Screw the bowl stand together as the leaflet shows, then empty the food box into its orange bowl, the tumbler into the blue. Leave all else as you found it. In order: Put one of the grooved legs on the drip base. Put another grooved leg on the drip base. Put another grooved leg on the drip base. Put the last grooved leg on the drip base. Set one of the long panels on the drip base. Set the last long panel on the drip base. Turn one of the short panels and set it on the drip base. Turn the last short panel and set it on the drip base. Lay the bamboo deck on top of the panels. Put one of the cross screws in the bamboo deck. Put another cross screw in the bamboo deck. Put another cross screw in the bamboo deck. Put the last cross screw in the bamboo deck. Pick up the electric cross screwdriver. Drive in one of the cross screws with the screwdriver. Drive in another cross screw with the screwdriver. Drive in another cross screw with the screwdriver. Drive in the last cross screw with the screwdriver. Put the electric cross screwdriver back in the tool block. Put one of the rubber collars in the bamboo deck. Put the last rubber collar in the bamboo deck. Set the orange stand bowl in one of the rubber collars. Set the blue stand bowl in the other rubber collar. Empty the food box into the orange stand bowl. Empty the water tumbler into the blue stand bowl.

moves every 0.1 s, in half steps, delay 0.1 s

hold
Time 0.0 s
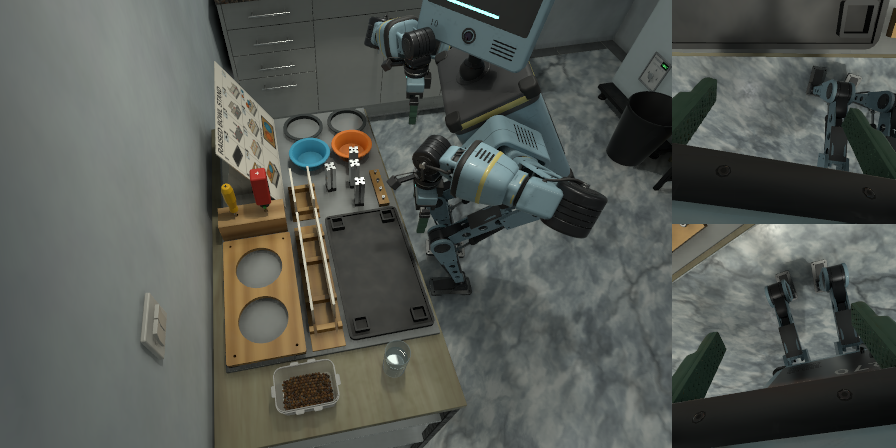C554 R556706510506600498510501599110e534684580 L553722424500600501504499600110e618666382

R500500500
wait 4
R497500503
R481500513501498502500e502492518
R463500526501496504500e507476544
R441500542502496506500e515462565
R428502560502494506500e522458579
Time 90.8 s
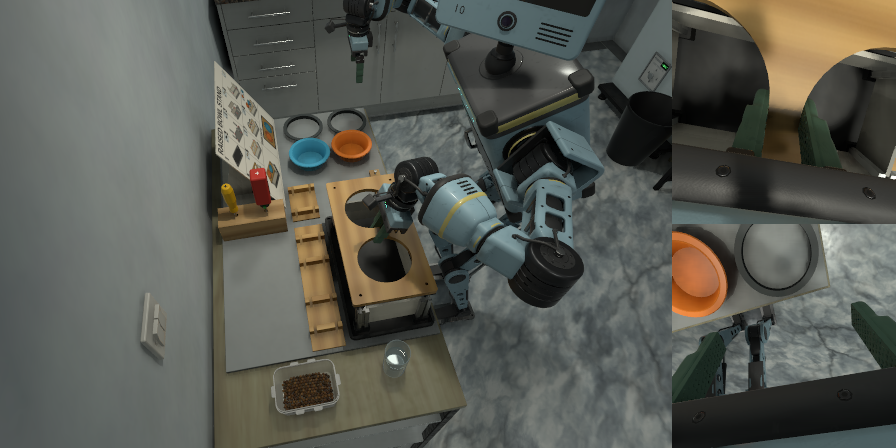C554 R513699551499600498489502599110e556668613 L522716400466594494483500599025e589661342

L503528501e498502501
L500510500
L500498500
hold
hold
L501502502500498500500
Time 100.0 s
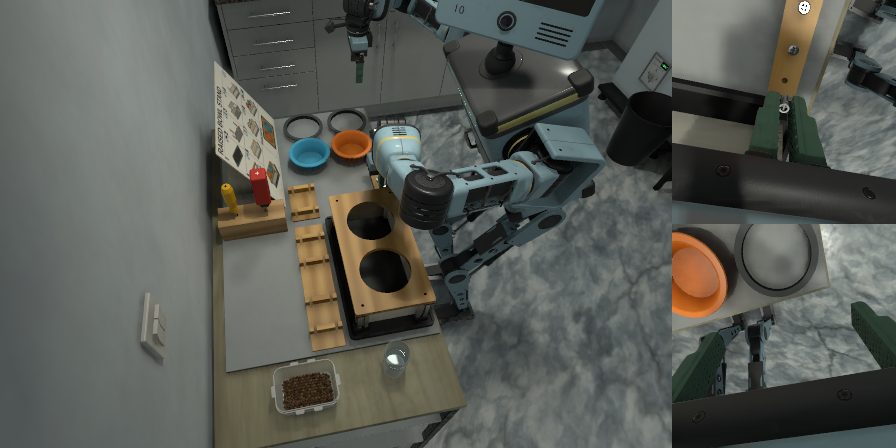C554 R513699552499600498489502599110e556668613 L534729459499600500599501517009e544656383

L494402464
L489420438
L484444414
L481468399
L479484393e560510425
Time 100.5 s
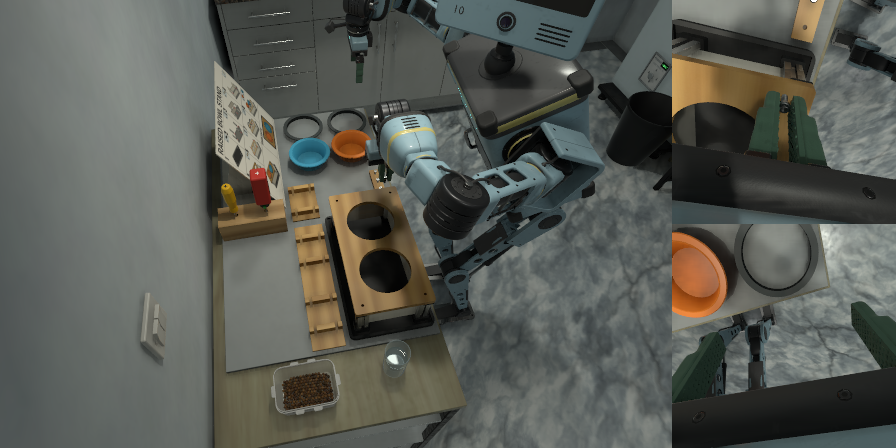C554 R513699552499600498489502599110e556668613 L531711444499600500599501517009e553649372

L478490391e563512431
L479492393e561514440
L478494391
L478492391
L478492391
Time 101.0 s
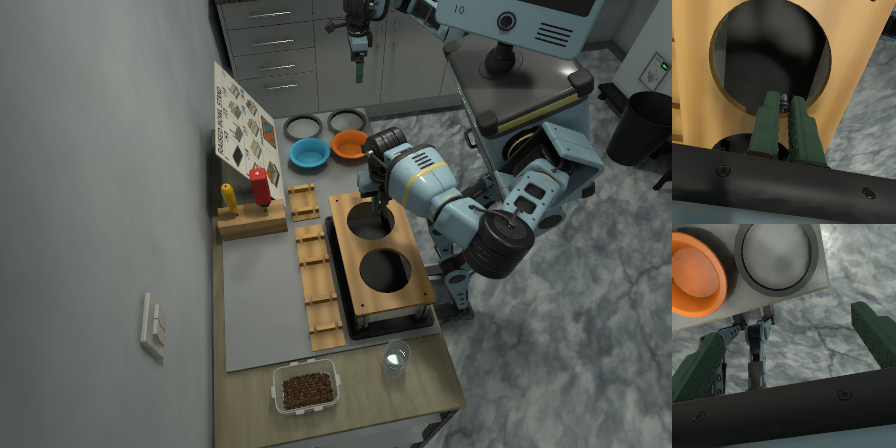C554 R513699552499600498489502599110e556668613 L523707412499600500599501517009e573655351

L479492393
L480492390e546512473
L481492392
L478492391498498501500
L479492393
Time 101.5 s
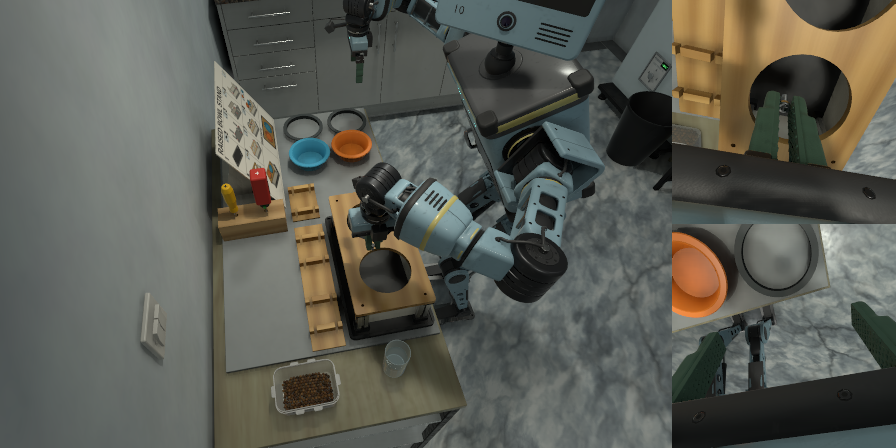C554 R513699552499600498489502599110e556668613 L517705382499600500598501518009e585660344

L479492393
L480508401e513508493
L482534415e509510495
L487548441
L494548472
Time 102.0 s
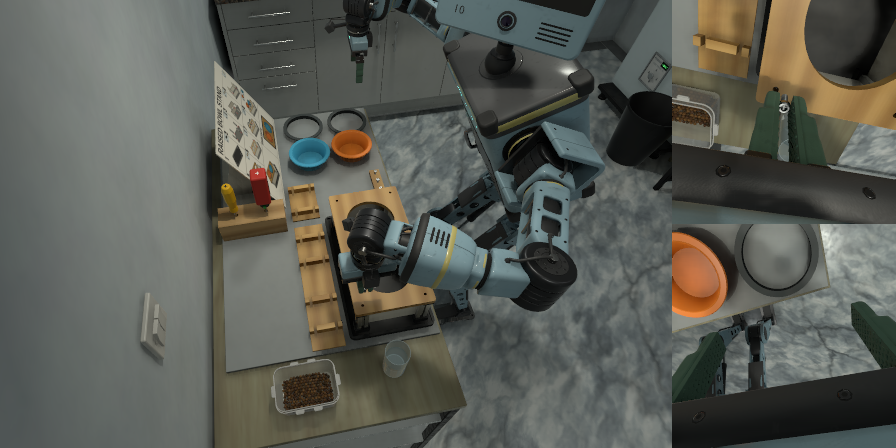C554 R513699552499600498489502599110e556668613 L512709360500600500598500518009e588662342

L498534494
L498516501
hold
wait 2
L501502502
L500508500497500499500
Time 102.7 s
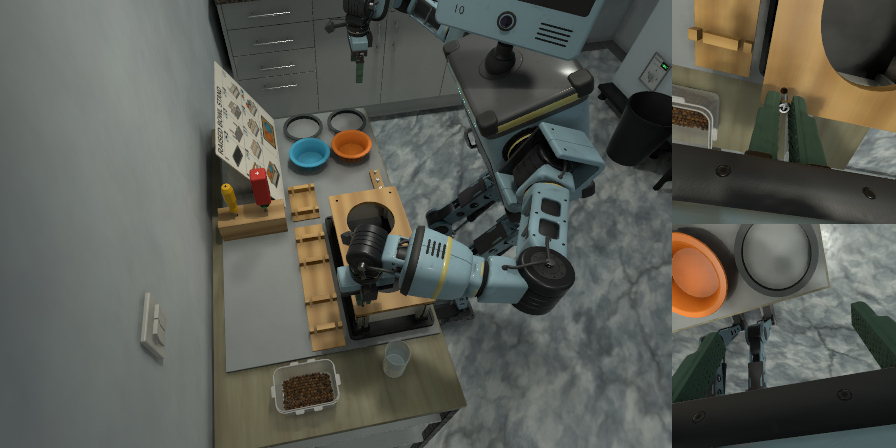C554 R513699552499600498489502599110e556668613 L511715358499600499598501518009e588665341

L500510500497500497500
L498510501
L498508501
L500508500
L500510500
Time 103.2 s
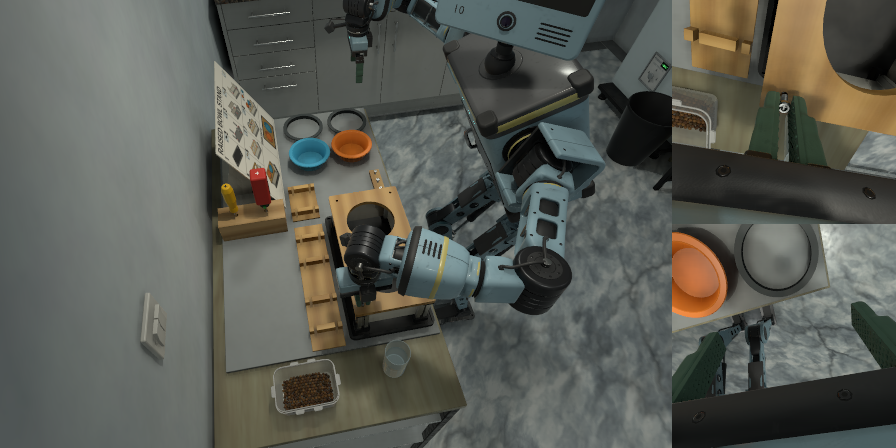C554 R513699552499600498489502599110e556668613 L511717358500600498598500518009e587665341

L500510500
L500508500
L500508500
L500510500
L500510500
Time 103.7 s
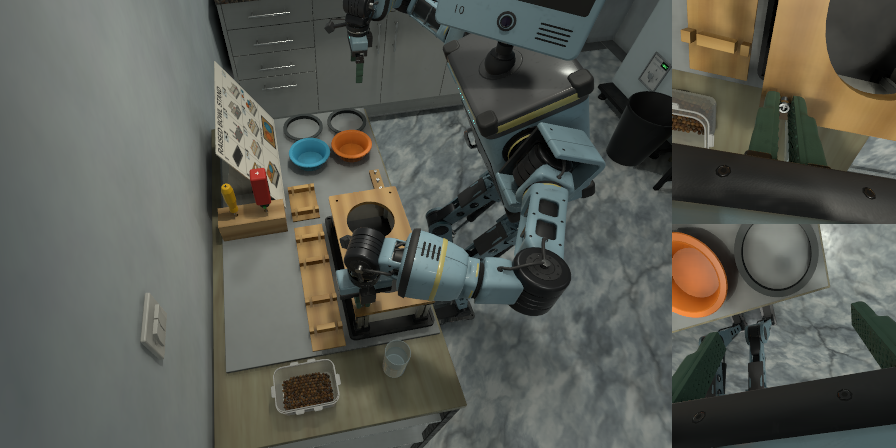C554 R513699552499600498489502599110e556668613 L511719358500600498598500518009e587666341

L500506500
L500502500
hold
hold
L500502500500500500515
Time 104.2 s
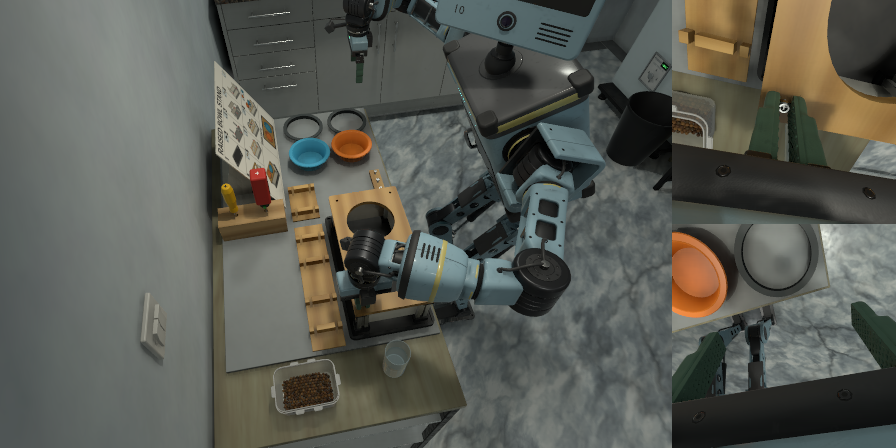C554 R513699552499600498489502599110e556668613 L511721358500600498598500518009e587666341

L500502500500500500512
hold
hold
L500492500
L501472502
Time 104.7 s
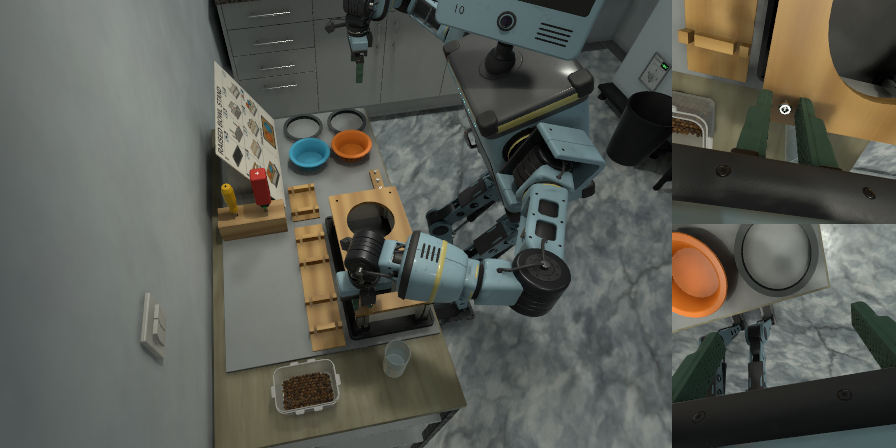C554 R513699552499600498489502599110e556668613 L511721358500600498598500518021e587666341

L502452512
L505442538e498476505
L511450568e492476507
L515476590e486480509
L517500602
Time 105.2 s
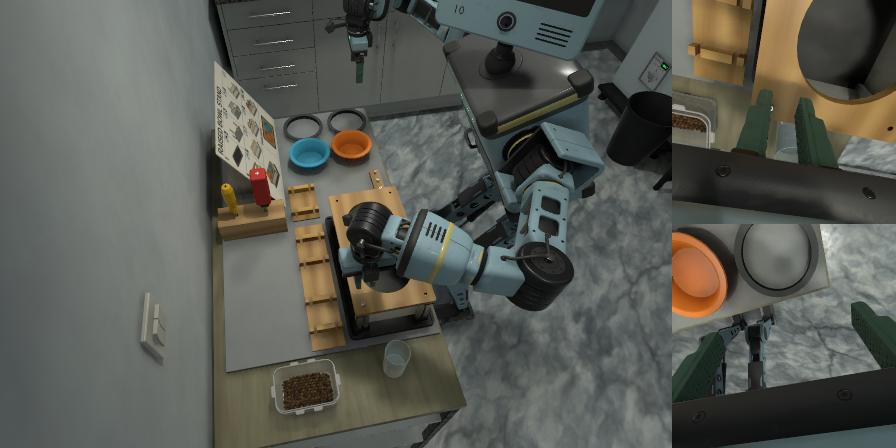C554 R513699552499600498489502599110e556668613 L514709371500600497598501518021e586661343

L517510608502500499500
L517512608
L517512608
L519510606e458484526
L517510608e452480532
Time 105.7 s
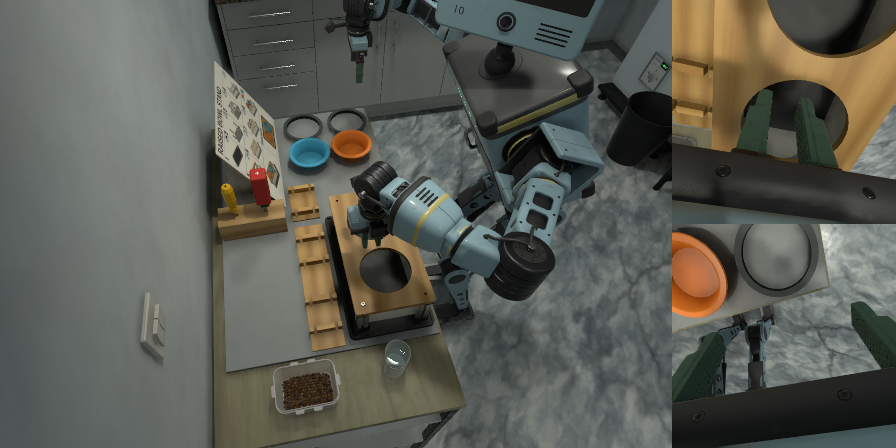C554 R513699551499600498489502599110e556668613 L519712397500600498598500518021e579660346

L517510607e451480535
L519512608e445486541
L519510606503502501500e445484547
L517510608
L517510607
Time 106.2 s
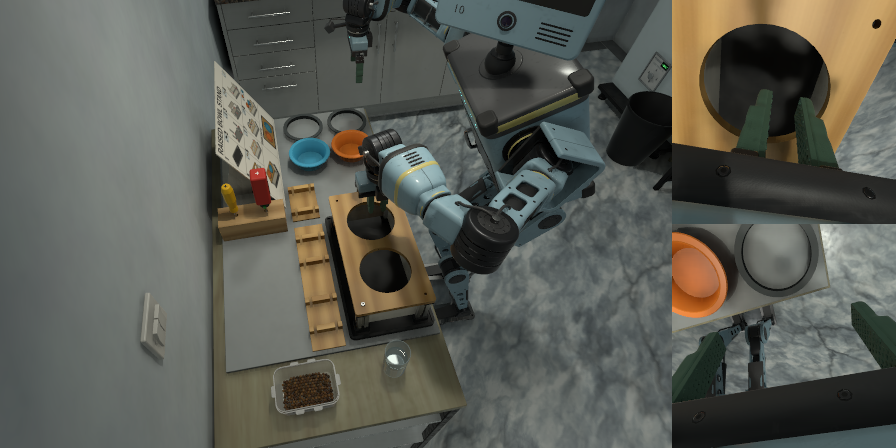C554 R513699551499600498489502599110e556668613 L525715425500600499599501517021e565655357

L517510608
L517512607e442488576
L517512608502500499500e445488583
L517518602e451494583
L515536595e455506582
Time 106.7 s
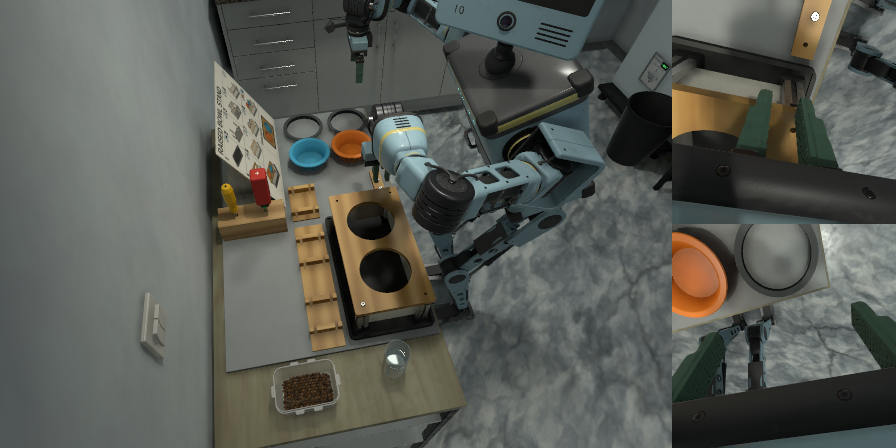C554 R513699552499600498489502599110e556668613 L530718454500600499599500517021e549652377

L512558576
L508580546
L503584520
L499566504
L500542500
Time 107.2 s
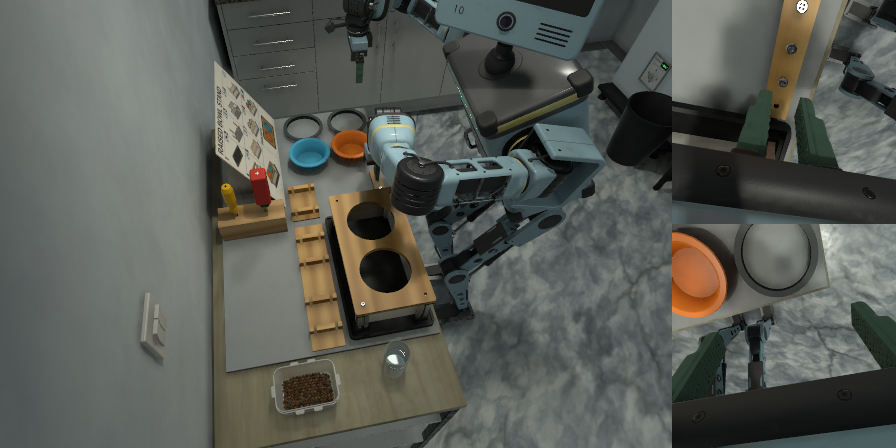C554 R513699552499600498489502599110e556668613 L533736469501600499598499517021e539659393

L500520500
hold
hold
L499516498
L499530498501500502500e498508505
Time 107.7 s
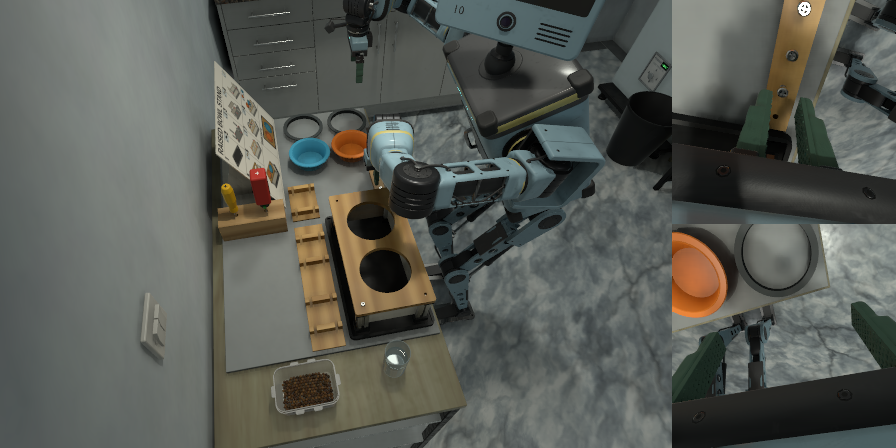C554 R513699552499600498489502599110e556668613 L533740469500600500599500517021e538663394

L499534498e497514503
L498530501e497514503
L500520500
hold
hold
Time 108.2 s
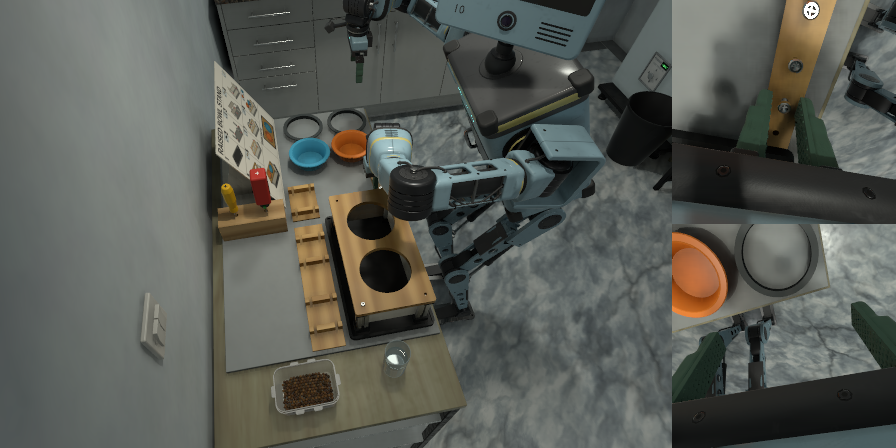C554 R513699552499600498489502599110e556668613 L532747469500600500598500517021e537666395

L500500500500500500478
hold
hold
hold
L500496500
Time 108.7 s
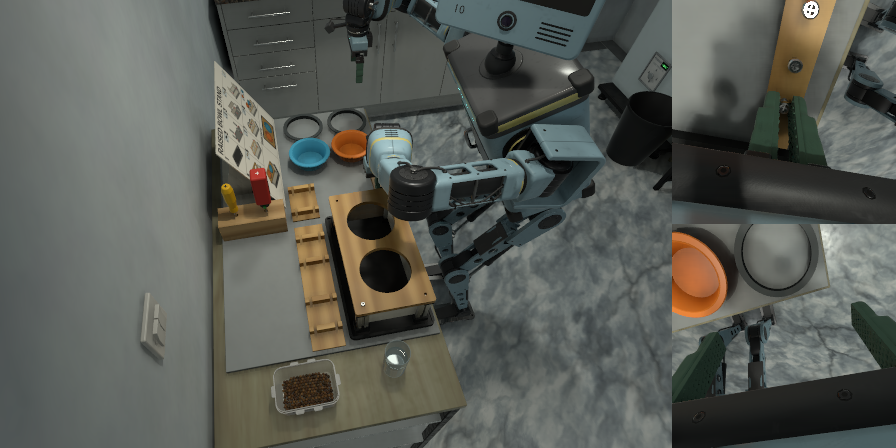C554 R513699552499600498489502599110e556668613 L532747469500600500598500517010e537666395

L500478500
L500452500
L499426498
L502406495
L506398481e524442472
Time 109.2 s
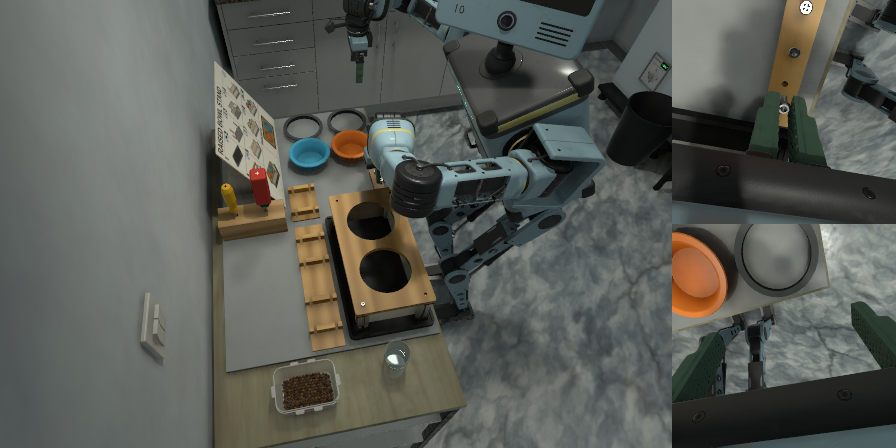C554 R513699552499600498489502599110e556668613 L532732468499600500598501517009e540658392

L508404463e532444459
L511422437e541462437
L515444416e550480419
L518466400e560492406
L519480393e568502406
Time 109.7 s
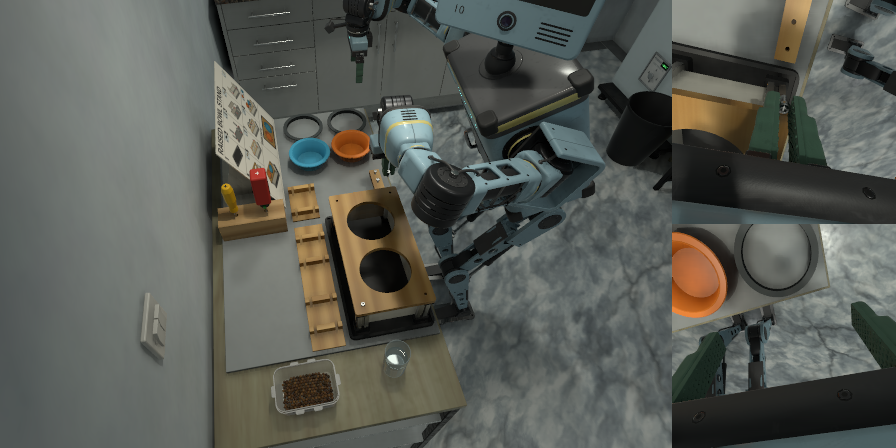C554 R513699552499600498489502599110e556668613 L535714452499600500599501517009e548650379

L521486393e573514408
L521488391e581518412
L519488391e586520420
L519490393e591524427
L519488393e595528434
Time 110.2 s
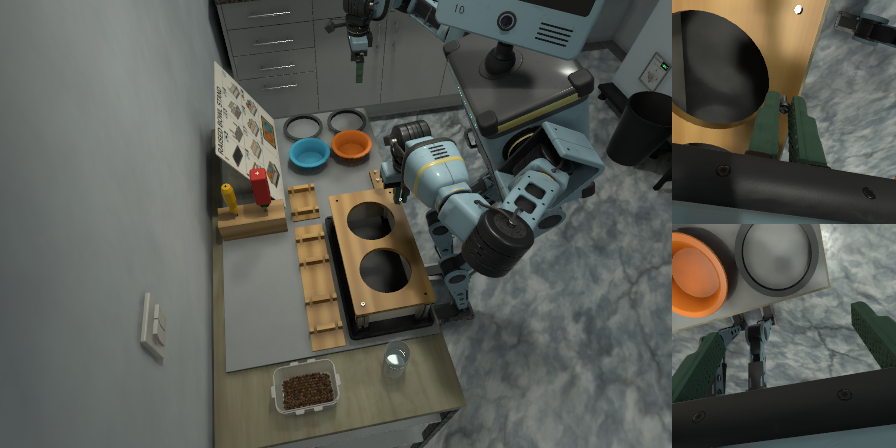C554 R513699551499600498489502599110e556668613 L540710423499600500599501517009e569653354

L519488391e595534445
L521488391e596536453
L519488393e593536463
L519488391e590534472
L519490391
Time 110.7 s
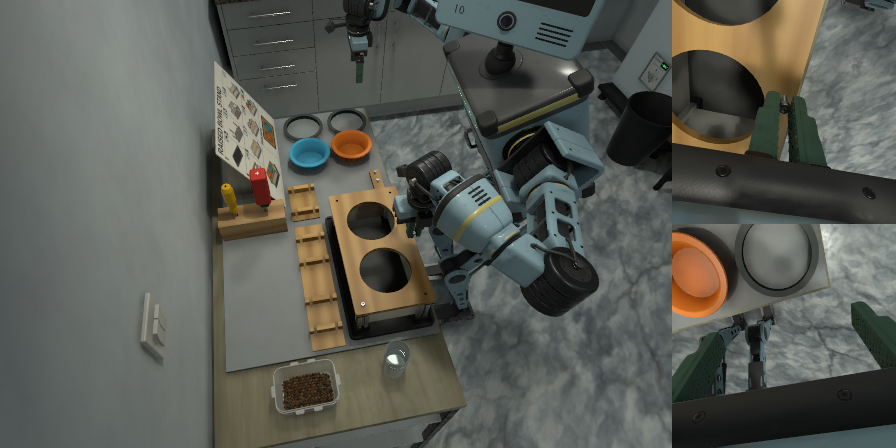C554 R513699551499600498489502599110e556668613 L544707394499600500598501517009e596662339

L517488392
L517494394
L516520407
L512544426
L504552458
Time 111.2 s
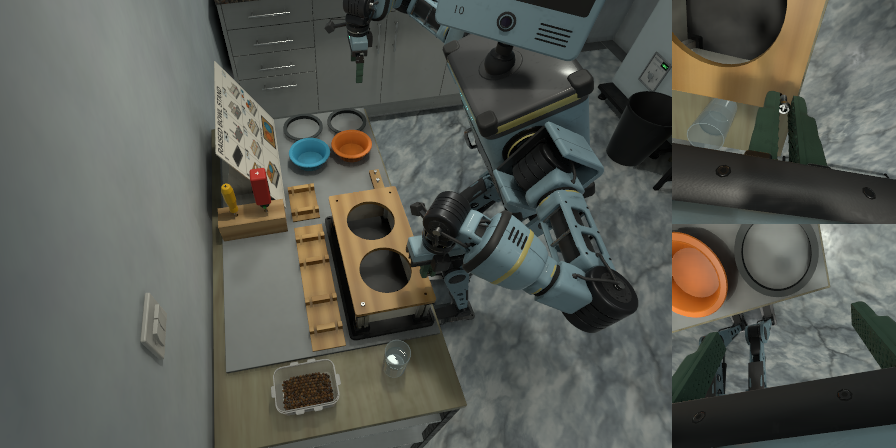C554 R513699552499600498489502599110e556668613 L549708368499600500598501517009e616672335

L499544485
L499526498
hold
hold
hold
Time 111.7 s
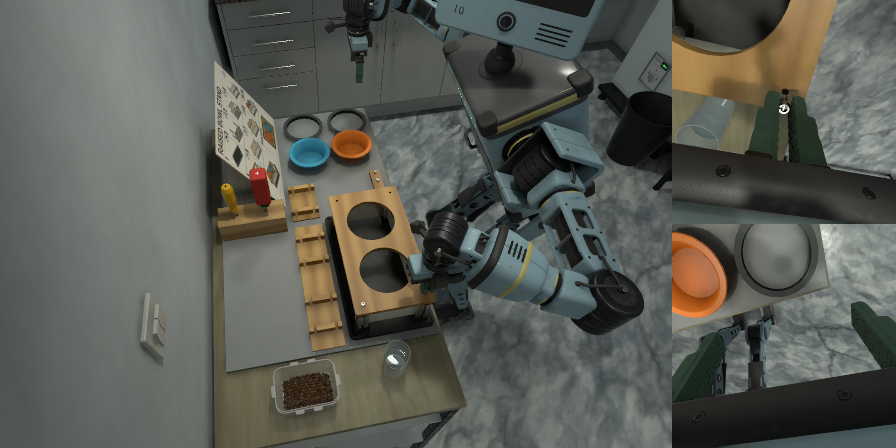C554 R513699552499600498489502599110e556668613 L549715364499600499598501517009e620675335

L500502500499498498500
L501506502
L501510502499500496500
L500510500
L500508500
L500508500
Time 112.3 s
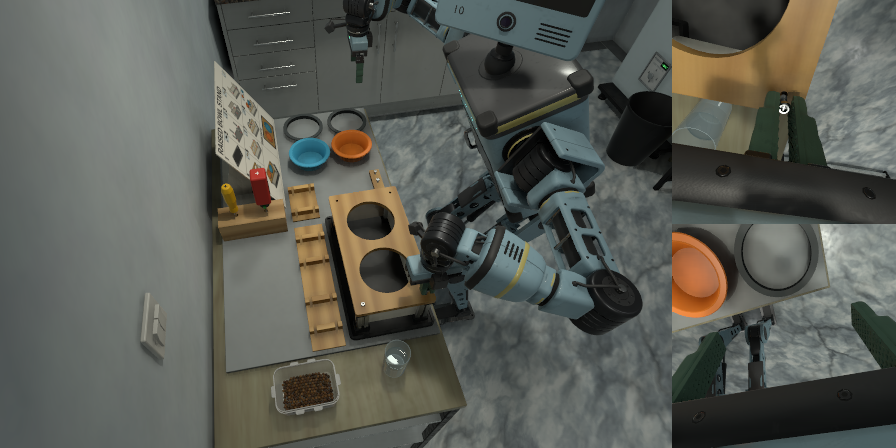C554 R513699552499600498489502599110e556668613 L549717364501600498598499518009e619675335

L500508500
L500508500
L500508500
L500508500
L500508500
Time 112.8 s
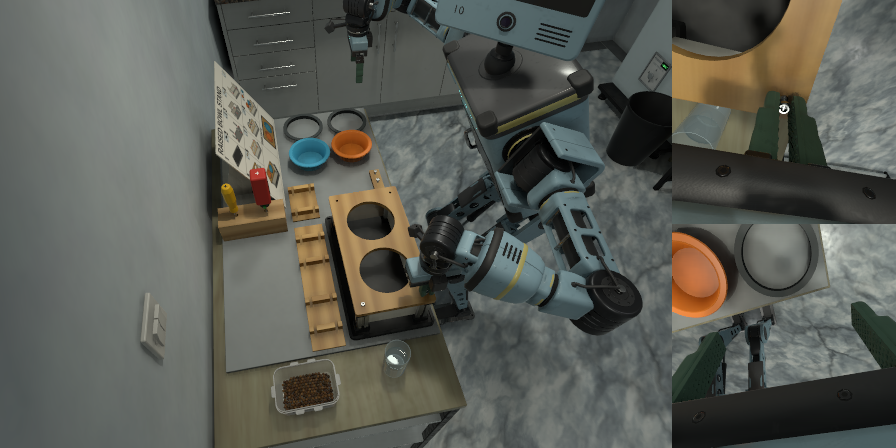C554 R513699552499600498489502599110e556668613 L549719364501600498598499518009e620675335

L500508500
L500506500
hold
hold
L500500500500500500514
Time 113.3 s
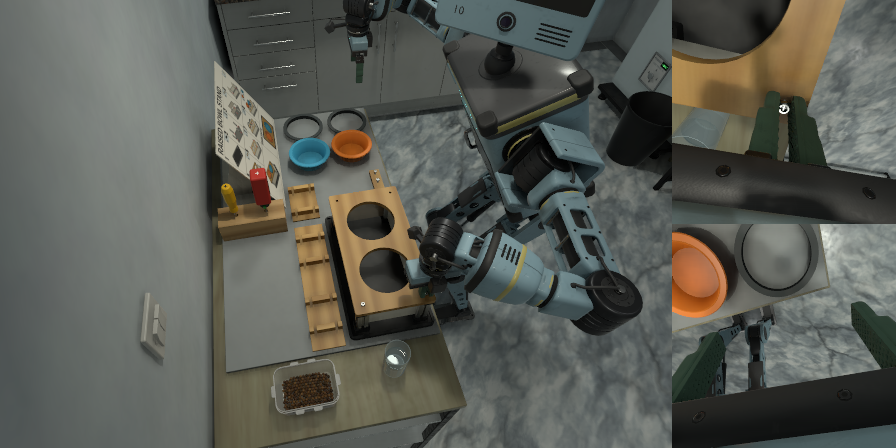C554 R513699552499600498489502599110e556668613 L549721364501600499598499518009e620676335

L500500500500500500512
hold
hold
L500496500
L498478501
L498458507
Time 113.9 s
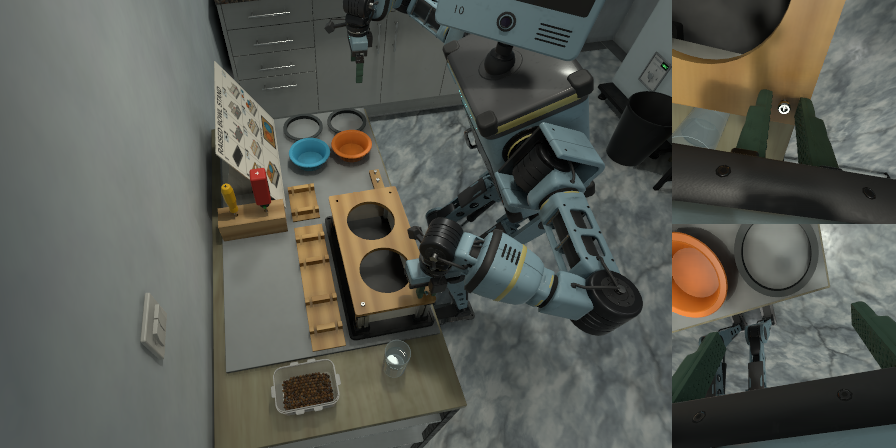C554 R513699552499600498489502599110e556668613 L549720364501600499598499518021e620676335

L494444530
L488444557
L483468584
L481496600e433462509
L481510607e426460512
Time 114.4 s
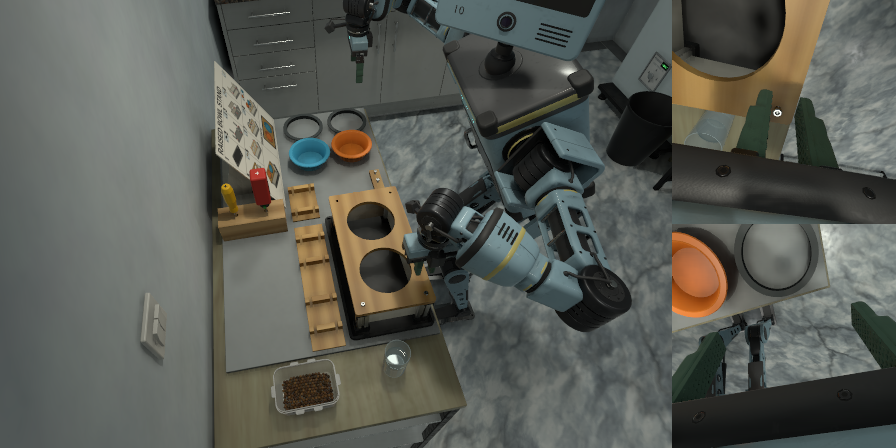C554 R513699552499600498489502599110e556668613 L547709376500600498598500518021e611671336

L481510607e418462519
L481514609e408462528
L479512609503500501500
L479512609
L479512609
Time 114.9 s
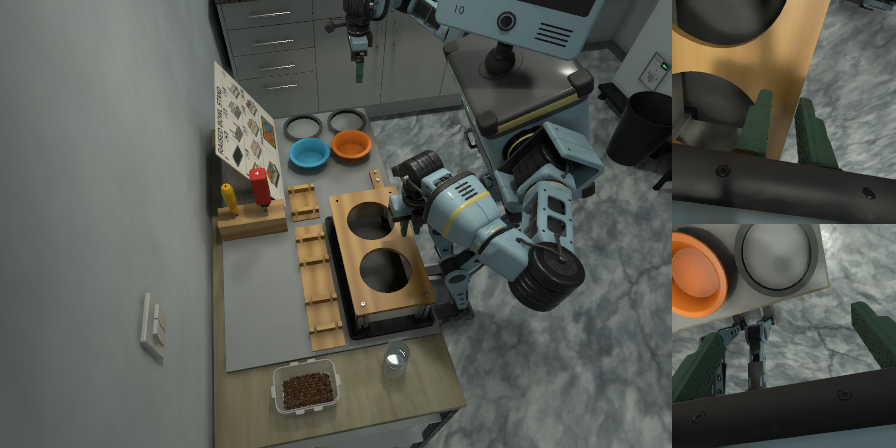C554 R513699552499600498489502599110e556668613 L542712405501600498598500518021e588660342

L479510607e404470564
L479512609e407468573
L479512609501500502500
L479512609
L479512609
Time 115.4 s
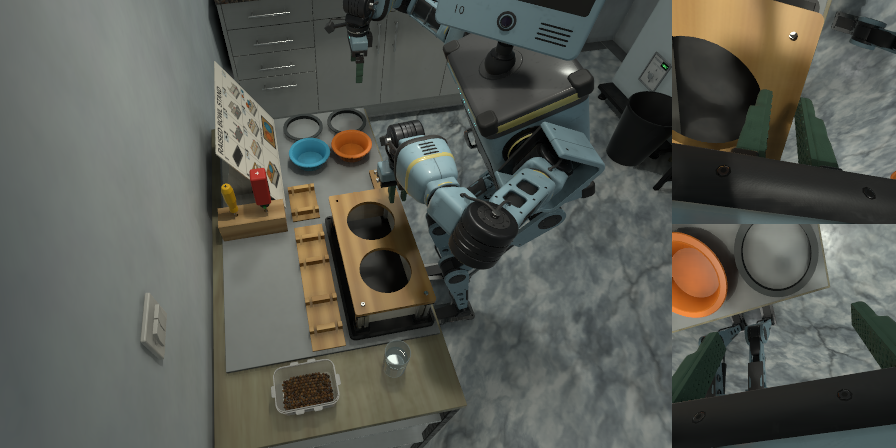C554 R513699552499600498489502599110e556668613 L537715437500600499598500518021e557652366

L479512607e433492592
L479512607e441492597
L481514607e448500599
L481528602e454512597
L482544587e462522586
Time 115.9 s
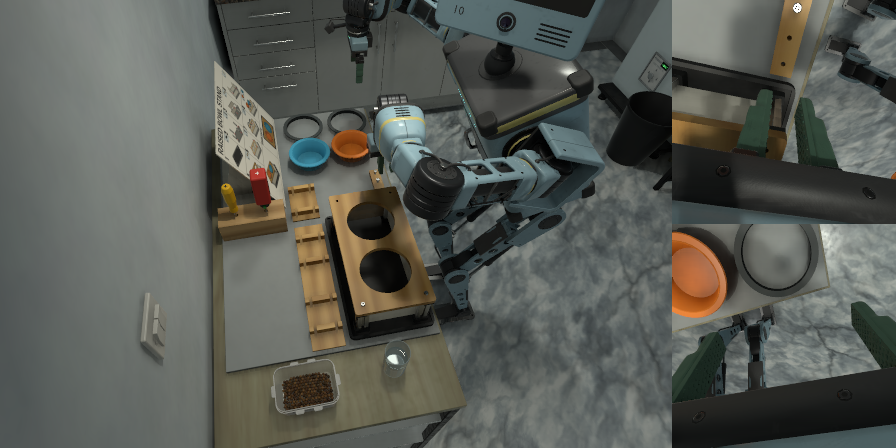C554 R513699552499600498489502599110e556669613 L533719463501600499598499518021e543651387

L487572560e471536561
L492586531
L497576510
L498550501
L499526498501500502500
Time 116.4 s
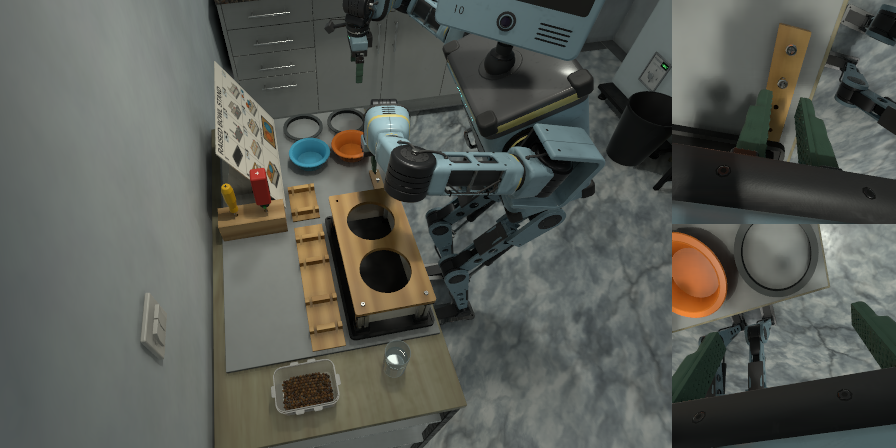C554 R513699552499600498489502599110e556668613 L531737478501600499598499518021e536662403

L500510500
hold
L499500498
hold
hold
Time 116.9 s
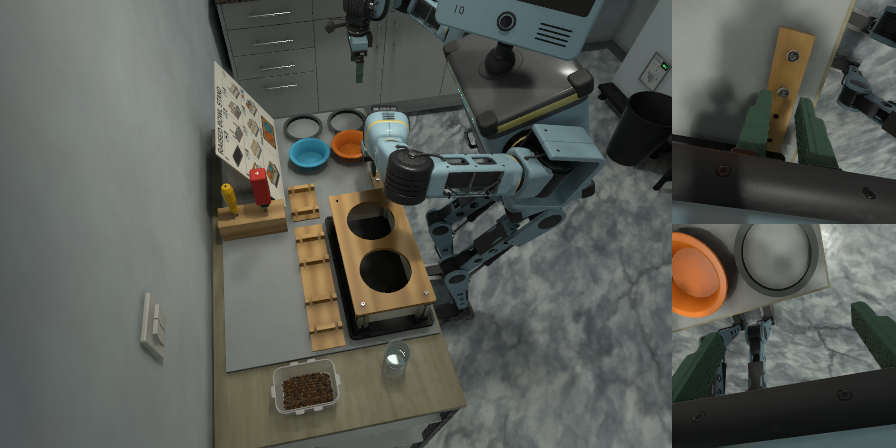C554 R513699552499600498489502599110e556668613 L531739478500600500598500518021e536663403

hold
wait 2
L499516498
L499532498
L500536500
L501530502
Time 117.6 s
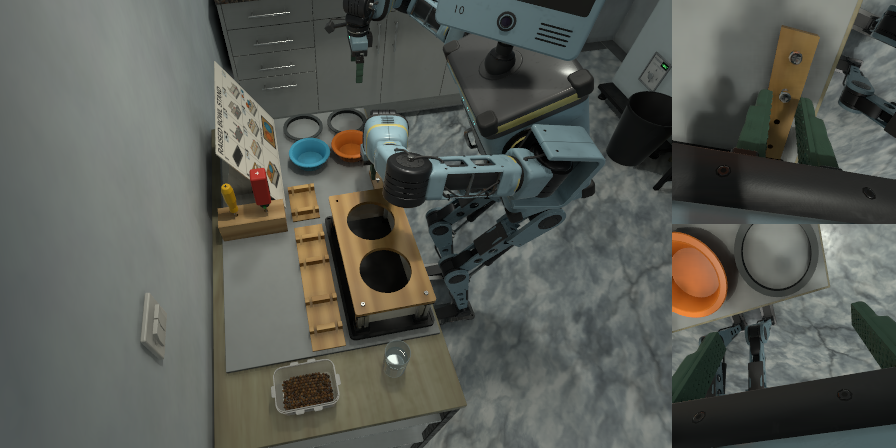C554 R513699552499600498489502599110e556668613 L531743477500600500598500518021e536665403

L500520500
L500508500
hold
L500498500501502502478
hold
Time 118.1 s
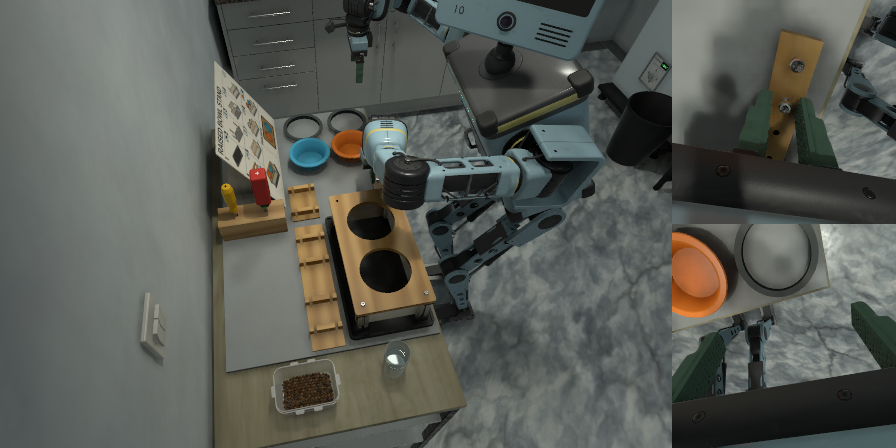C554 R513699552499600498489502599110e556668613 L531747477500600500599500517015e535667403

L500500500500500500500
hold
L500498500
L500480500e503480501
L499458496
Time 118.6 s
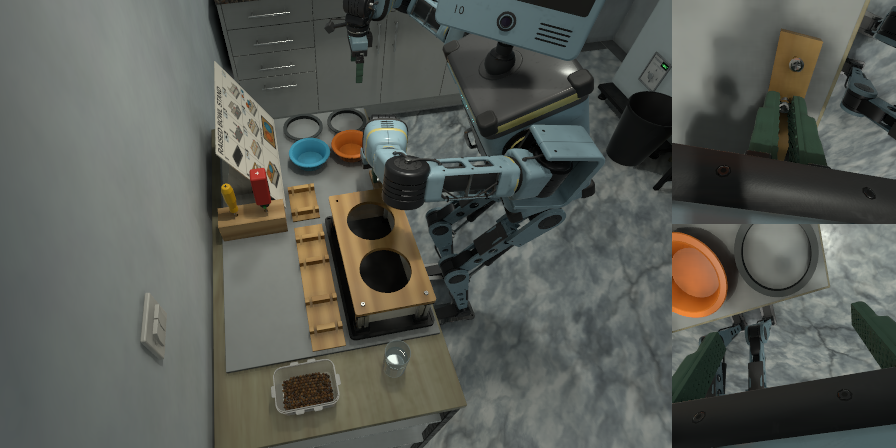C554 R513699551499600498489502599110e556668613 L531745477500600500599500517009e535666403

L491434486
L480424473
L463424456
L453436440
L445446430
